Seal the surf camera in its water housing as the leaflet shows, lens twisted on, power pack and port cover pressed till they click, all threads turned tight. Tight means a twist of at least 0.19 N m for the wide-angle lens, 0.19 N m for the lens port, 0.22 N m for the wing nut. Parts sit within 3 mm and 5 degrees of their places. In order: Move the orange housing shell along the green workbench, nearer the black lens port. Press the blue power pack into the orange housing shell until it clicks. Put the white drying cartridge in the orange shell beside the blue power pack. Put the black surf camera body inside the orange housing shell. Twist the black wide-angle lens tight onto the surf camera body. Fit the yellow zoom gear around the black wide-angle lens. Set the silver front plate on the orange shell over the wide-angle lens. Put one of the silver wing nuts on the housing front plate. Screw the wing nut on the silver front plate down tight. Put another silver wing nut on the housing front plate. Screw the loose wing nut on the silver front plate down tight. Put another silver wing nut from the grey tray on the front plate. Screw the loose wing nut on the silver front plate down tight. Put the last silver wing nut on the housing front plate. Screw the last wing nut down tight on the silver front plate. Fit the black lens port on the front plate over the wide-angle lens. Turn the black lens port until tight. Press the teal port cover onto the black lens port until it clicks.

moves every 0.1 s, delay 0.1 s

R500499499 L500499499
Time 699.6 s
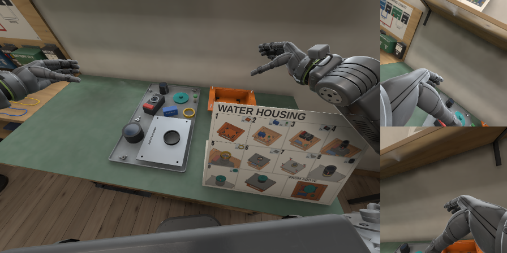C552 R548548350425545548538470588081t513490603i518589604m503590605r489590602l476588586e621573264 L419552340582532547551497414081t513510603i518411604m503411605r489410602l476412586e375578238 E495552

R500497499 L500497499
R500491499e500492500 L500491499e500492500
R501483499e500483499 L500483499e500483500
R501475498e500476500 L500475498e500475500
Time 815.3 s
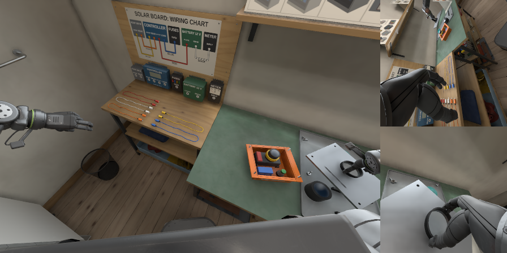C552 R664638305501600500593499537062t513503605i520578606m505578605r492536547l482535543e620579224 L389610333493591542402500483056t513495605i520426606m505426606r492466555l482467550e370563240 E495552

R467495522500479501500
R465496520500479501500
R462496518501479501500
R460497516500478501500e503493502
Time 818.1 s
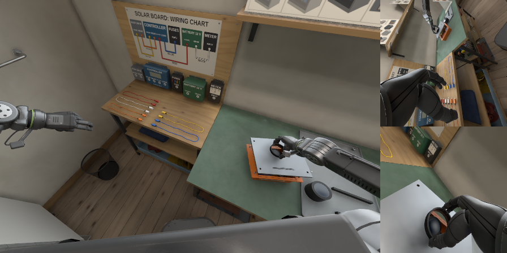C552 R602643327500600501509499600062t513503605i520578606m505578605r492536547l482535543e625570238 L389610333493591542402500483056t513495605i520426606m505426606r492466555l482467550e371563240 E495552

R499496499
R498496499
hold
hold
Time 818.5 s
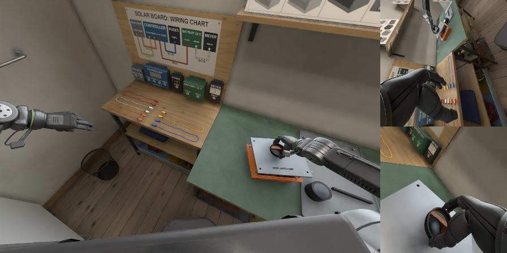C552 R602643327500600501509499600062t513503605i520578606m505578605r492536547l482535543e625570239 L389610333493591542402500483056t513495605i520426606m505426606r492466555l482467550e371563240 E495552

hold
R499504498498501500500
R498511497497502500500
R499515498
R499513499
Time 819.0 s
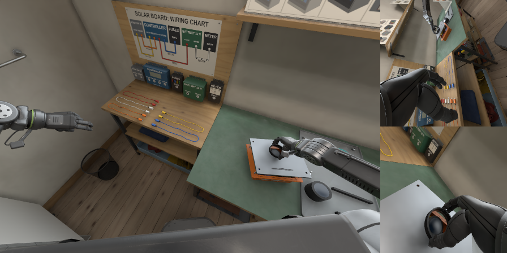C552 R601645327500600499510501599062t513503605i520578606m505578605r492536547l482535543e625571240 L389610333493591542402500483056t513495605i520426606m505426606r492466555l482467550e371563240 E495552

R499508499499500500500
hold
hold
hold
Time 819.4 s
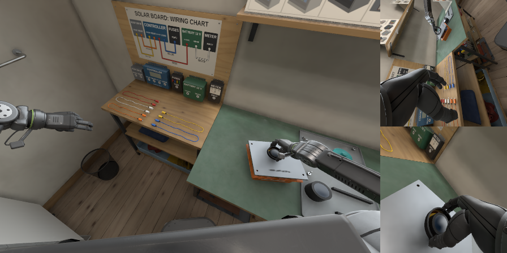C552 R601650327500600498511502599062t513503605i520578606m505578605r492536547l482535543e624574240 L389610333493591542402500483056t513495605i520426606m505426606r492466555l482467550e371563240 E495552

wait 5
R500497498
R500499498
R500501499i497477499
R500502499
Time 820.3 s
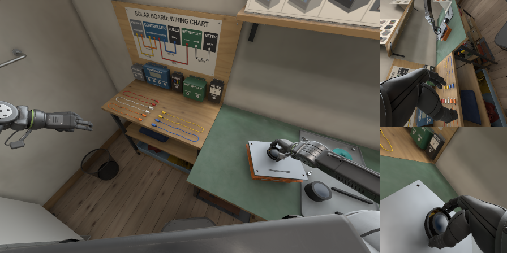C552 R601650327500600498511502599062t513503605i520578606m505578605r492536547l482535543e624574240 L389610333493591542402500483056t513495605i520426606m505426606r492466555l482467550e371563240 E495552

R500501500
R500500500499499499500
R500499500
R499498499
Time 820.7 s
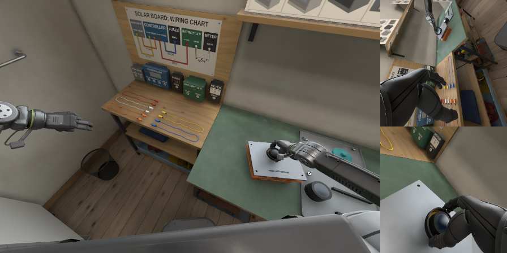C552 R602652327500600498511502599062t513503605i519578606m505578605r492536547l482535543e623575241 L389610333493591542402500483056t513495605i520426606m505426606r492466555l482467550e371563240 E495552

R498498497
R498498496500502500500
R500498497
R501498498
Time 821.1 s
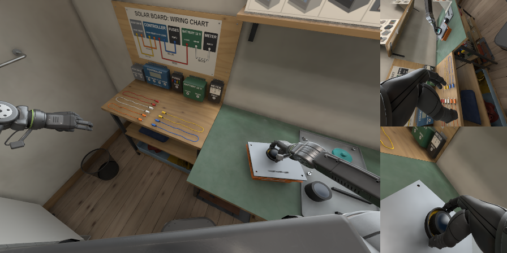C552 R601652327501600498511502599062t513503605i519578606m505578605r492536547l482535543e623576240 L389610333493591542402500483056t513495605i520426606m505426606r492466555l482467550e371563240 E495552

R502498499499500500500t502542490
R501498500499499500500
R501499500
R499501499
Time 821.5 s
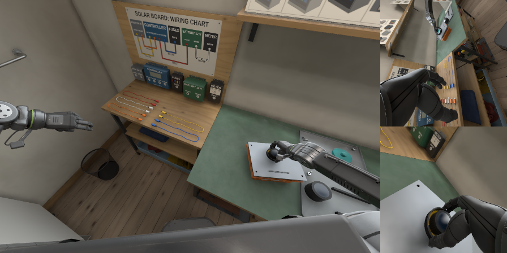C552 R602653327501600498511502599062t513503605i519578606m505578605r492536547l482535543e623576241 L389610333493591542402500483056t513495605i520426606m505426606r492466555l482467550e371563240 E495552

R499501498
R499502498
R499501499
R499502499
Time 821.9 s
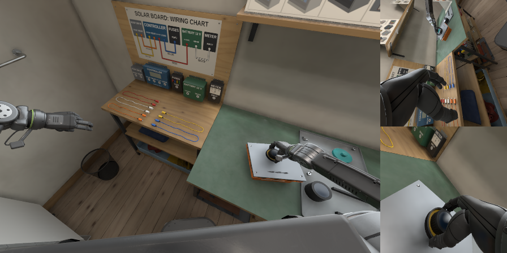C552 R602654327501600498511502599062t513503605i519578606m505578605r492536547l482535543e622578240 L389610333493591542402500483056t513495605i520426606m505426606r492466555l482467550e371563240 E495552

R499502499
R499502498
R500501499
hold
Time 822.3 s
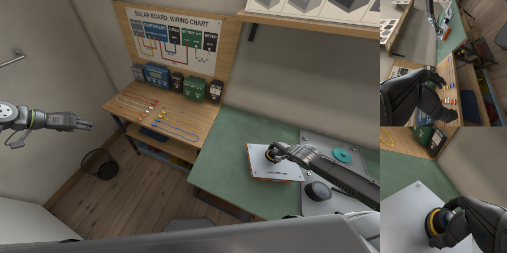C552 R602656327501600498511502599062t513503605i519578606m505578605r492536547l482535543e622579240 L389610333493591542402500483056t513495605i520426606m505426606r492466555l482467550e371563240 E495552

hold
R499497498
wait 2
R499499498500500500500t500522498i499488500m501488499
R499498498t499500500i500499500m500499500
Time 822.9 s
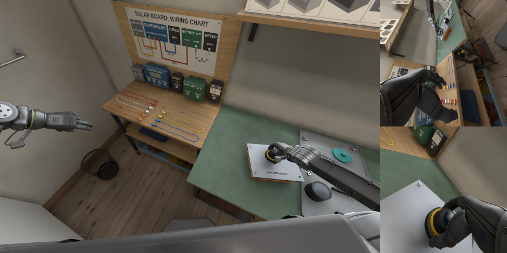C552 R602657327501600498511502599062t513503605i519578606m505578605r492536547l482535543e621580240 L389610333493591542402500483056t513495605i520426606m505426606r492466555l482467550e371563240 E495552

Rt500499500i500501500m500501500
R499497499t500499500i500502500m500502500
Rt500499500i500502500m500502500
Rt500498500i500502500m500502500
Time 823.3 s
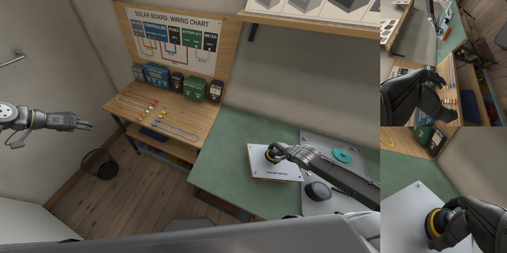C552 R602657327501600498511502599067t512501605i519580605m505580605r492536547l482535543e622580240 L389610333493591542402500483056t513495605i520426606m505426606r492466555l482467550e371563240 E495552

Rt500490499i500505500m500508500r500500501l500500501
R501500499t500491499i500505500r500497503l501498503
Rt500494500i500505500m500504500r500498505l501498505
R501498499i500501500r500499503l500499502
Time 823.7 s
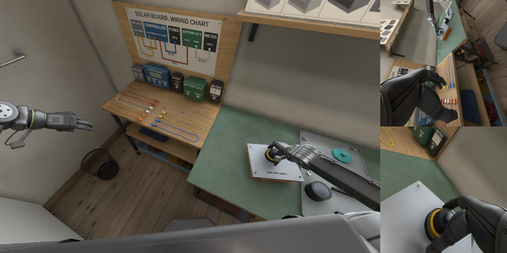C552 R602656327501600498511502599081t512492604i520586605m505588605r492534549l482534545e622580241 L389610333493591542402500483056t513495605i520426606m505426606r492466555l482467550e371564240 E495552

R500489498r500500502l500500501
R500478498r500500502l500500501
R500469499l501499502e511469504
R500465499
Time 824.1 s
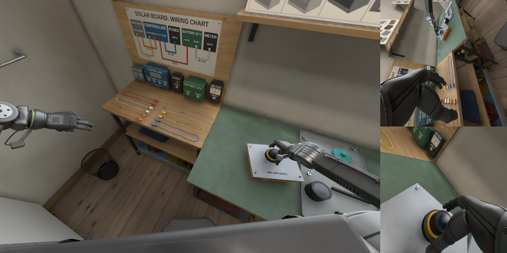C552 R602651327501600498511502599081t512492604i520586605m505587605r492534553l482533547e623577241 L389610333493591542402500483056t513495605i520426606m505426606r492466555l482467550e371564240 E495552

R500469499r500500502
R499476499l500500501
R500486499r500500502
hold
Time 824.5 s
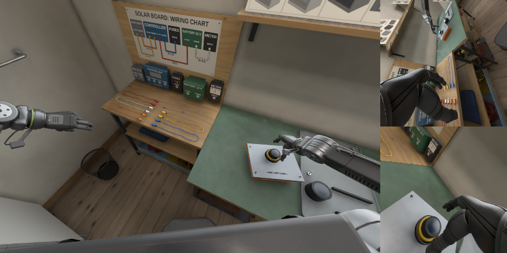C552 R602641327501600498511502599081t512492604i520586605m505587605r492534555l482532549e626567241 L389610333493591542402500483056t513495605i520426606m505426606r492466555l482467550e371563240 E495552

Rl500500501
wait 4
R501500499
hold
hold
hold
Ri500501500m500499500
Ri498501499m499486499
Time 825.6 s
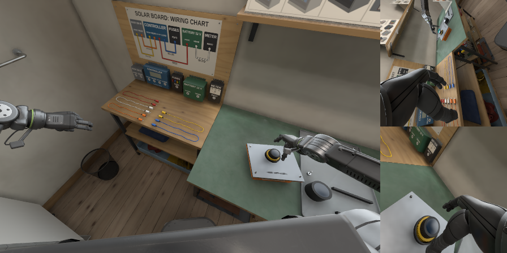C552 R602640327501600498511502599081t512492604i520586605m505587605r492534556l482532550e626567240 L389610333493591542402500483056t513495605i520426606m505426606r492466555l482467550e371563240 E495552

Rt501499500i496502499m499464488
Rt500498499i494503498m500454468
Ri495504498m501466462
Rm501484472
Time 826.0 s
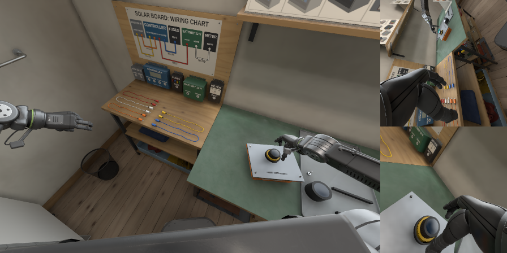C552 R602640327501600498511502599066t513491604i516585605m504553594r492534556l482532550e626567240 L389610333493591542402500483056t513495605i520426606m505426606r492466555l482467550e371563240 E495552

hold
Rt500499500m500498494
hold
hold
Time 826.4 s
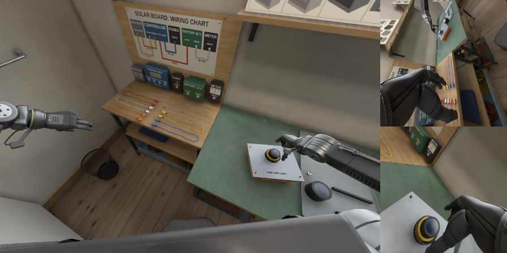C552 R602640327501600498511502599059t512490603i513585605m505537566r492534556l482532550e626567240 L389610333493591542402500483056t513495605i520426606m505426606r492466555l482467550e371563240 E495552

hold
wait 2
R501494499t500505501i500495500
R502488498499501501500t500511501i500489500
R509482492497503501500t500513501i500489500
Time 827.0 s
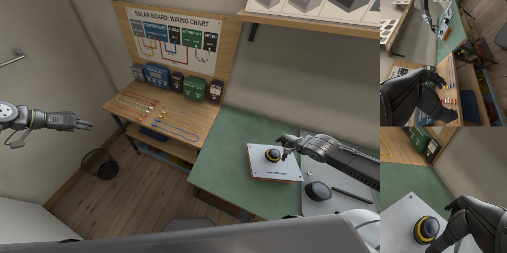C552 R602640327501600498511502599057t512490603i513584605m505536563r492534556l482532550e626567240 L389610333493591542402500483056t513495605i520426606m505426606r492466555l482467550e371563240 E495552

R518479484493504503500t500513500e496510476
R527482471489504505500t500512500i500494499e491521465
R533488459486503508500t500513500i500489500e485530460
R533496450486500511500t500512500i500488500e481533460
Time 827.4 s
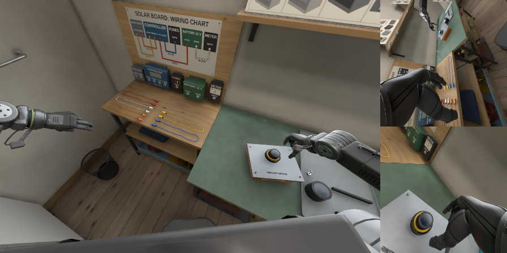C552 R608634322497600490515510598036t512506604i513572605m505536563r492534556l482532550e625571232 L389610333493591542402500483056t513495605i520426606m505426606r492466555l482467550e371563240 E495552

R529501446487497513500t500510500i500488500e481525463
R524504446491494514500t500508500i500495500e484514466
R520505447495492514500t500502500i500495500
R516505449499490514500t500503500
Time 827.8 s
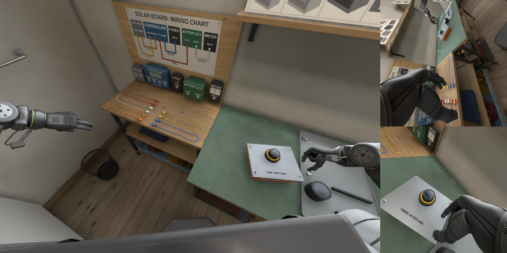C552 R618633304483595475510526596017t512518605i513559605m505536563r492534556l482532550e618580218 L389610333493591542402500483056t513495605i520426606m505426606r492466555l482467550e371564240 E495552

R514505451503488512500t500503499i500495499
R512507454506487509500t501514497i501486496m500500498r500500498l500501498e483504472
R511508457509487506500t500502499i500497499m500501500r500500499l500501500e483502473
R511510460512486503500t501508498i501492498m500500498r500500498l500500499e482504476
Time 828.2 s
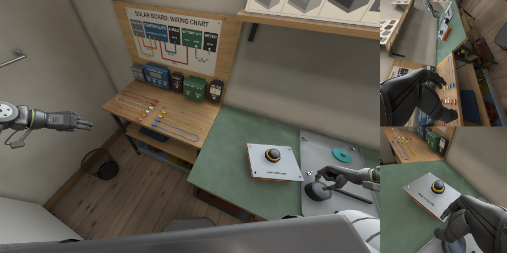C552 R623635286472593475492524597009t513523604i513553604m505536562r492534555l482533550e612582206 L389610333493591542402500483056t513495605i520426606m505426606r492466555l482467550e371564240 E495552

R511513463513486500500t500494502i499508502m500500501r500500501l500500501
R511516467514486495500
R512520471514485491500
R513527475513485488500
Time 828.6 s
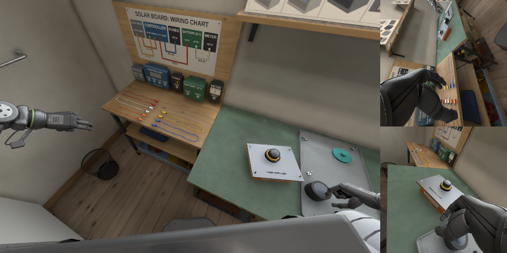C552 R627639273475596485475508597008t513524604i513554605m505536562r492534555l482533550e604585198 L389610333493591542402500483056t513495605i520426606m505426606r492466555l482467550e371564241 E495552

R514534479511486486500
R513541484509488486500
R510545489506490488500
R506539494503494491500
